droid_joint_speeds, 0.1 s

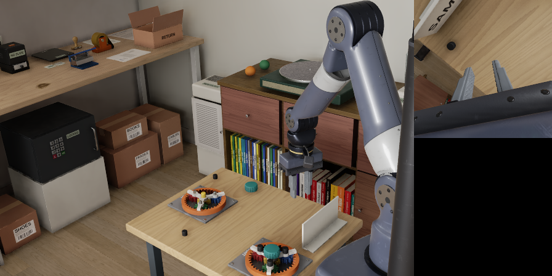R joints 5 37 104 1 39 4, 444 -32 869, 0 1 -100, 17 98 1, 34. Torso joints 508. Base. Camera -570 826 1670, 79 -44 -43, -52 -85 -7

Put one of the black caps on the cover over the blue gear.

[0.39, -0.07, 0.39, 0.00, -0.31, -0.39, 0.69, 0.000, 0.000, 0.000, 0.00]
